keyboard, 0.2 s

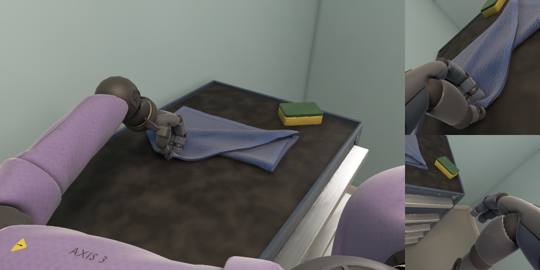R 441 246 426, 0 100 0, -11 0 99, 83, tips 17 -11 104, 26 92 107, 7 92 107. L -76 390 565, 4 100 7, -47 9 -88, 4, tips 17 -26 106, 26 -46 107, 7 -46 107. Camera 407, -1 53 85, 100 2 0

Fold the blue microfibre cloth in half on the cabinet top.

L> d1 w2 x4 thumb 0 -3 0 index 0 1 0 middle 0 1 0
